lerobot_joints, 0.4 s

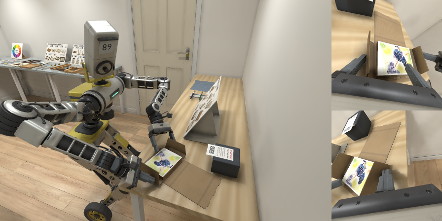R joints 4 117 -39 126 -37 -3 -23, 411 -371 31, 72 27 -65, 11 -96 -28, 0. L joints 89 6 -98 101 -136 47 82, 438 -184 50, 45 -64 -62, -63 -73 28, 110. Torso joints 257. Base. Camera 553 -823 606, -16 87 -48, 98 18 0
{"right_j1.pos": 4.0, "right_j2.pos": 117.4, "right_j3.pos": -38.5, "right_j4.pos": 126.0, "right_j5.pos": -37.4, "right_j6.pos": -2.9, "right_j7.pos": -23.5, "right_grip.pos": 0, "left_j1.pos": 88.8, "left_j2.pos": 6.1, "left_j3.pos": -98.3, "left_j4.pos": 100.6, "left_j5.pos": -136.1, "left_j6.pos": 47.4, "left_j7.pos": 82.0, "left_grip.pos": 100, "t1.pos": 257.4, "forward.pos": 0.0, "left.pos": 0.0, "turn_left.pos": 0.0}

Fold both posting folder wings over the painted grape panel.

{"right_j1.pos": 7.1, "right_j2.pos": 115.6, "right_j3.pos": -37.5, "right_j4.pos": 124.6, "right_j5.pos": -41.8, "right_j6.pos": 3.3, "right_j7.pos": -27.8, "right_grip.pos": 0, "left_j1.pos": 87.4, "left_j2.pos": 4.4, "left_j3.pos": -96.6, "left_j4.pos": 101.5, "left_j5.pos": -141.6, "left_j6.pos": 51.3, "left_j7.pos": 87.5, "left_grip.pos": 100, "t1.pos": 257.4, "forward.pos": -0.1, "left.pos": 0.0, "turn_left.pos": 0.0}
